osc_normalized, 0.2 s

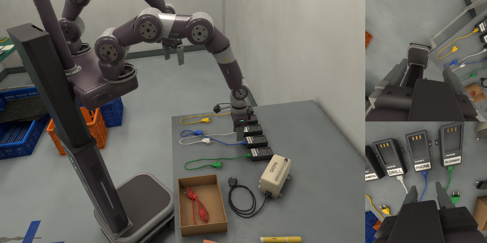R 370 -506 856, 0 0 -100, -63 -78 0, 49. L 407 -77 1071, 0 0 -100, 0 -100 0, 94. Camera -323 -1041 1605, 48 63 -61, 74 -66 -11

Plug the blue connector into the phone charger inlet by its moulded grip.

[-0.055, 0.046, 0.137, 0.000, 0.000, 0.000, -0.04, 0.000, 0.000, 0.000, 0.000, 0.000, 0.000, -1.00]
